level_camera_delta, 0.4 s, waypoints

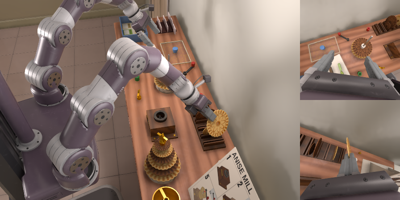R 210 849 699, 64 76 -10, 48 -50 -72, 4. L -7 809 1168, 57 81 -12, -32 8 -94, 94. Base. Camera 1035, -2 73 68, 100 3 0

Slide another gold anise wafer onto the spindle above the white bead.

R494490515472481492503 L500500500 B500500500
